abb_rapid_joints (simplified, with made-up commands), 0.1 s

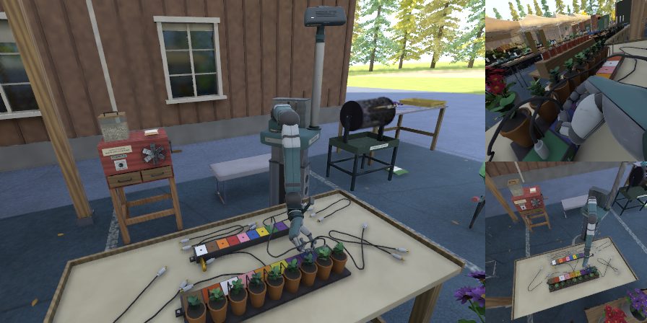R joints -32 80 77 -41 68, 653 414 63, 23 80 -56, 96 -27 0, 3, tips 18 32 109, 19 55 109, 6 44 65. Torso joints 792. Base. Camera 1363 613 712, -76 -53 -37, -55 83 -5
MoveAbsJ [-32.0,79.8,77.4,-40.8,67.9], v10, fine, tool0;
g_MoveTo 2.5;
Set_thumb [18.1,32.0,108.6];
Set_index [18.7,55.3,108.8];
Set_middle [6.3,43.8,64.7];
Set_torso [792.3];
Set_base [0.0,0.0,0.0];

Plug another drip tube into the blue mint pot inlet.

MoveAbsJ [-32.0,79.8,77.2,-40.7,67.9], v20, fine, tool0;
g_MoveTo 0.0;
Set_thumb [18.5,38.0,104.6];
Set_index [20.2,48.8,104.8];
Set_middle [6.3,43.8,65.2];
